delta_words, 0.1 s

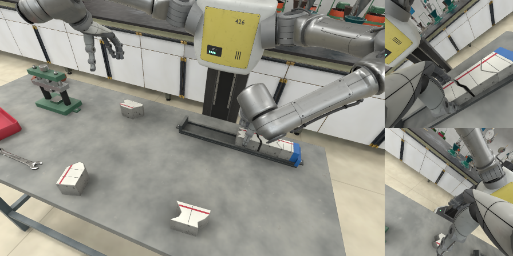R -294 312 704, 0 100 0, 41 0 91, 104, tips 9 -10 133, 25 112 135, 7 113 135, -11 113 131. L 227 474 522, 0 100 0, -33 0 -94, 43, tips 13 -16 134, 26 -76 135, 7 -76 135, -11 -47 60. Base. Camera 520, 5 65 76, 100 -7 0

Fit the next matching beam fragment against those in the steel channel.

R right 0t500500500i500500500 L right 4 near 3 tipaway 0 close 15t504454485i497524492m498523491r500500500 B500500500
